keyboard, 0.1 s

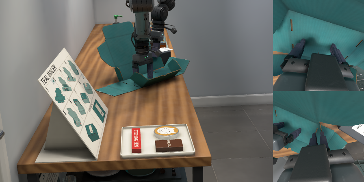R 72 518 2115, -14 98 -15, 26 18 95, 15. L 5 592 1964, 0 100 0, 67 0 74, 88. Base. Camera 607, -2 32 95, 100 5 0

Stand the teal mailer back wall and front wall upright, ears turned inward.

R> a1 r2 s1 x1
